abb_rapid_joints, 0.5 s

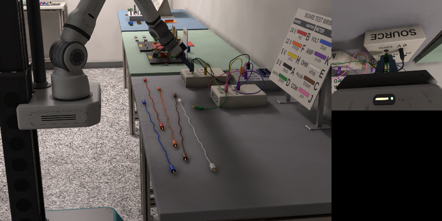R joints -37 30 116 -88 24 120, 576 279 85, 64 -2 -76, 4 100 0, 11. Torso joints 462. Base. Camera 218 -1826 590, 11 94 -32, 99 -12 -1
MoveAbsJ [-37.3,29.6,116.4,-87.9,24.1,119.9], vmax, fine, tool0;
g_MoveTo 11.3;
Set_torso [461.7];
Set_base [0.0,0.0,0.0];

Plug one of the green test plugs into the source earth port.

MoveAbsJ [-37.2,31.0,116.6,-91.2,24.0,123.5], vmax, fine, tool0;
g_MoveTo 0.3;
